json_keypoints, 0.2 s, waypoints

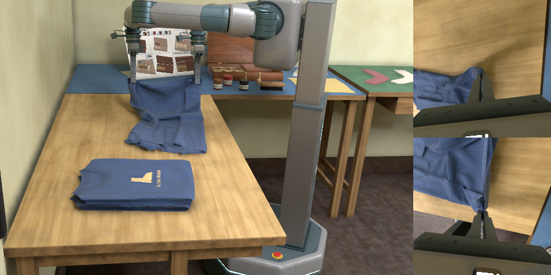R 404 -25 131, -8 14 -99, 45 -88 -16, 7. L 661 103 132, -8 15 -99, 44 -88 -17, 4. Base. Camera -289 2004 710, 28 -89 -37, -95 -32 5
{"right": {"points": [413.0, -42.2, 249.5, 397.9, -13.1, 133.3, 409.7, -36.5, 129.0]}, "left": {"points": [670.0, 85.4, 250.5, 666.3, 92.7, 130.2, 655.5, 114.1, 134.3]}, "base": [0.0, 0.0, 0.000]}

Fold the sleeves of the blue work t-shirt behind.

{"right": {"points": [426.5, -72.0, 220.3, 410.2, -40.5, 104.9, 422.0, -63.8, 99.9]}, "left": {"points": [682.7, 56.1, 220.3, 678.1, 65.5, 100.1, 666.8, 87.8, 105.0]}, "base": [0.0, 0.0, -0.001]}
